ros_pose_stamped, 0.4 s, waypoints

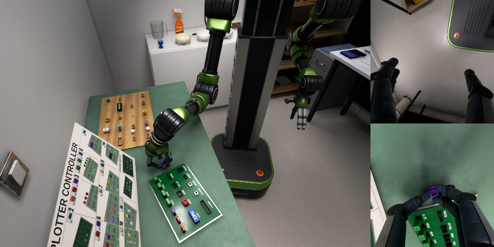R 574 -429 869, -2 3 -100, -48 88 3, 5, tips 0 -12 143, 12 15 147, -12 7 145. L 164 221 791, 37 0 -93, -93 0 -37, 126, tips 0 75 145, 12 -74 147, -12 -74 147. Base. Camera 1067 -228 1594, -71 -13 -69, -14 99 -4
right_pose: {position: {x: 0.5744, y: -0.4289, z: 0.8690}, orientation: {x: 0.245, y: -0.969, z: -0.016, w: 0.007}}
right_gripper: {position: 0.0055}
right_thumb: {thumb_x: 0.0000, thumb_y: -0.0116, thumb_z: 0.1431}
right_index: {index_x: 0.0115, index_y: 0.0149, index_z: 0.1469}
right_middle: {middle_x: -0.0115, middle_y: 0.0070, middle_z: 0.1446}
left_pose: {position: {x: 0.1639, y: 0.2207, z: 0.7907}, orientation: {x: -0.694, y: 0.695, z: -0.132, w: 0.132}}
left_gripper: {position: 0.1261}
left_thumb: {thumb_x: 0.0000, thumb_y: 0.0752, thumb_z: 0.1454}
left_index: {index_x: 0.0115, index_y: -0.0741, index_z: 0.1465}
left_middle: {middle_x: -0.0115, middle_y: -0.0741, middle_z: 0.1465}
base: {forward: 0.0000, left: 0.0000, turn_left: 0.000}

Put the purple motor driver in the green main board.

right_pose: {position: {x: 0.5742, y: -0.4288, z: 0.8799}, orientation: {x: 0.245, y: -0.969, z: -0.016, w: 0.007}}
right_gripper: {position: 0.0003}
right_thumb: {thumb_x: 0.0000, thumb_y: 0.0039, thumb_z: 0.1362}
right_index: {index_x: 0.0115, index_y: -0.0062, index_z: 0.1378}
right_middle: {middle_x: -0.0115, middle_y: 0.0012, middle_z: 0.1424}
left_pose: {position: {x: 0.1641, y: 0.2205, z: 0.7906}, orientation: {x: -0.694, y: 0.695, z: -0.131, w: 0.132}}
